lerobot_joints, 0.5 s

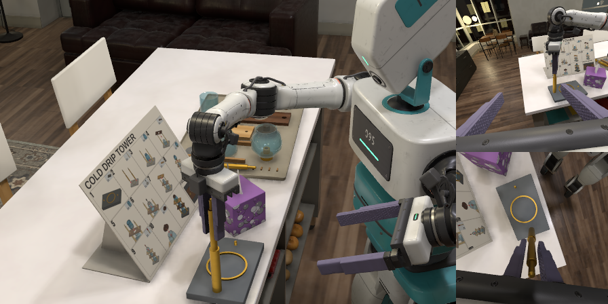R joints 99 -4 -79 52 -89 104 -155, 525 39 200, 0 0 -100, -54 84 0, 25. L joints 13 52 55 135 -76 99 4, 356 318 349, 74 -52 -42, -58 -82 0, 128. Torso joints 393. Base. Camera 707 1114 1055, -17 -84 -52, -97 23 -4
{"right_j1.pos": 98.9, "right_j2.pos": -4.4, "right_j3.pos": -79.1, "right_j4.pos": 52.4, "right_j5.pos": -88.8, "right_j6.pos": 103.5, "right_j7.pos": -154.7, "right_grip.pos": 20, "left_j1.pos": 13.3, "left_j2.pos": 52.1, "left_j3.pos": 55.4, "left_j4.pos": 135.1, "left_j5.pos": -75.7, "left_j6.pos": 99.3, "left_j7.pos": 3.7, "left_grip.pos": 100, "t1.pos": 392.8, "forward.pos": 0.0, "left.pos": 0.0, "turn_left.pos": 0.0}

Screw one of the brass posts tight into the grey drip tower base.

{"right_j1.pos": 99.0, "right_j2.pos": -4.4, "right_j3.pos": -79.3, "right_j4.pos": 52.4, "right_j5.pos": -88.8, "right_j6.pos": 103.4, "right_j7.pos": -137.6, "right_grip.pos": 0, "left_j1.pos": 13.3, "left_j2.pos": 52.1, "left_j3.pos": 55.4, "left_j4.pos": 135.1, "left_j5.pos": -75.7, "left_j6.pos": 99.3, "left_j7.pos": 3.7, "left_grip.pos": 100, "t1.pos": 392.8, "forward.pos": 0.0, "left.pos": 0.0, "turn_left.pos": 0.0}
